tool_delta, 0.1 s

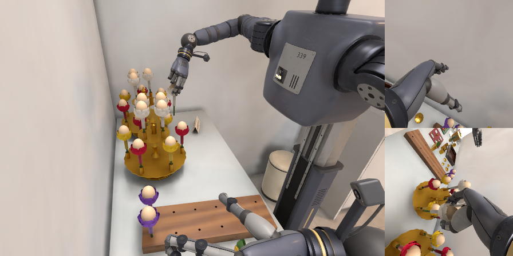R -66 371 907, -42 91 -5, 11 0 -99, 45, tips 15 16 124, 23 76 125, 7 76 125, -10 42 59, -22 41 53. L 24 284 198, -74 16 65, 67 10 74, 96, tips 15 12 123, 21 -106 124, 4 -106 125, -13 -107 122, -28 -104 102. Base. Camera 691, 2 53 85, 100 -3 0

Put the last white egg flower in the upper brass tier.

R462461496508501515485t499504499i500499500m500496499r500500500l500500500 L500500500 B500500500
